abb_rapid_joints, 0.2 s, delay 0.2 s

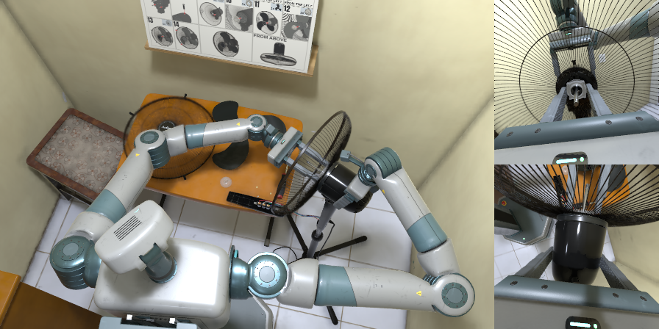R joints 98 95 -79 128 -76 94 -21, 382 -476 983, 12 15 -98, 83 -56 1, 108. L joints 72 -9 -87 68 -19 48 86, 438 -394 988, -56 -83 -1, -83 56 -4, 49. Torso joints 626. Base. Camera -163 -246 2259, 43 6 -90, 8 -100 -3
T_ROB_R: MoveAbsJ [97.8,95.2,-79.1,128.5,-75.7,94.3,-20.6], vmax, fine, tool0;
T_ROB_R: g_MoveTo 107.6;
T_ROB_L: MoveAbsJ [71.8,-8.6,-86.7,67.9,-18.7,47.7,86.5], vmax, fine, tool0;
T_ROB_L: g_MoveTo 49.2;
Set_torso [626.1];
Set_base [0.0,0.0,0.0];

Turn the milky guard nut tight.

T_ROB_R: MoveAbsJ [97.8,95.3,-79.1,128.5,-75.5,94.1,-20.5], vmax, fine, tool0;
T_ROB_R: g_MoveTo 97.7;
T_ROB_L: MoveAbsJ [66.1,-9.2,-77.4,68.3,-33.7,50.8,45.6], vmax, fine, tool0;
T_ROB_L: g_MoveTo 46.3;
Set_base [-0.1,-0.1,0.0];
